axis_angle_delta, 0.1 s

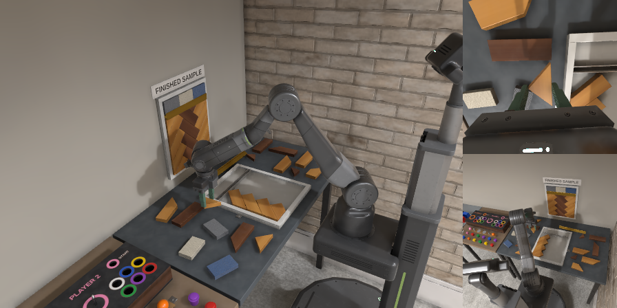R 587 220 82, 0 0 -100, 4 -100 0, 48. Base. Camera -152 1126 946, 49 -72 -49, -84 -54 -5

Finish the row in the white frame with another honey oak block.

position: -0.3 -4.6 -0.2; rotation: 0.00 0.00 -1.00 21.0; gripper: 4.3
base: 0.0 0.0 0.0
